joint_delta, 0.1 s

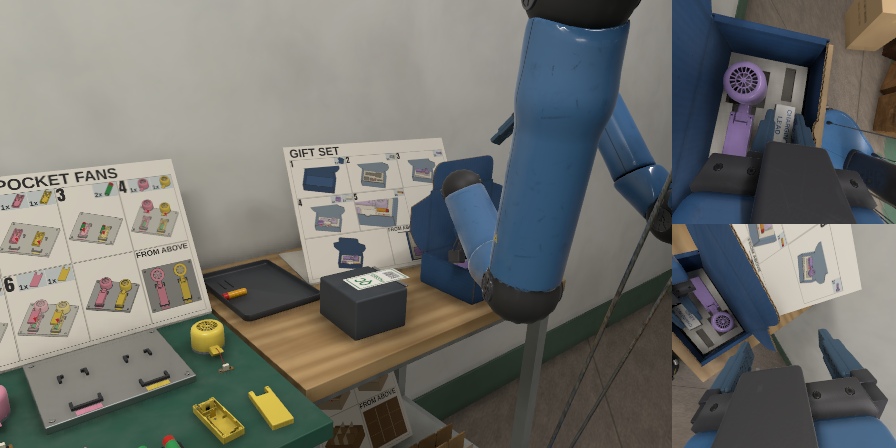R joints -6 19 121 17 -103 -79, 586 -101 253, 54 34 -77, 83 -4 56, 94. L joints -17 2 104 27 -85 -52, 467 -10 42, 17 -53 -83, -95 -31 0, 27. Torso joints 672. Base. Camera -407 651 468, 90 -32 -31, -33 -94 2

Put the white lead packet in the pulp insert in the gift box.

L500500499500500500515 B500500500
